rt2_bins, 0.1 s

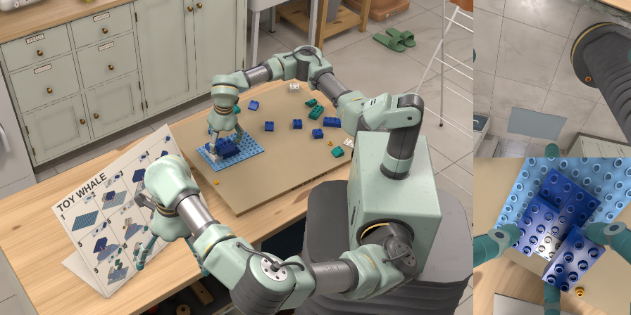R 487 -409 974, 8 -10 -99, -64 75 -13, 70, tips 0 -41 147, 38 22 147, -38 22 147. L 508 220 1199, 0 0 -100, 0 -100 0, 142, tips 0 82 147, 71 -41 147, -71 -41 147. Base. Camera 300 1015 2253, 7 -73 -68, -99 -10 1

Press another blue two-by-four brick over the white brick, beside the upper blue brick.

0 128 127 128 128 128 128 156 128 128 128 128 128 128 129 128 128 128 128 128 128 128 128 0 128 128 128 128 128 128 128 128 128 128 128 128
